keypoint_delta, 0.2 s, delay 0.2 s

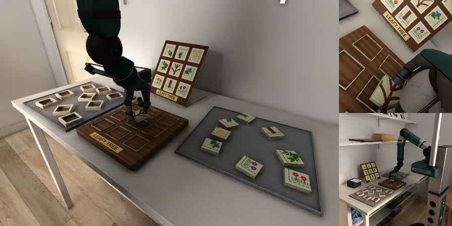R -94 287 498, -4 100 -6, 59 7 80, 31, tips 15 13 124, 15 73 125, 6 43 67. Camera 351, 1 50 87, 100 -2 0

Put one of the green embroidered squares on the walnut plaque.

R493510505507500511489499488t500506500i501495500m500500501
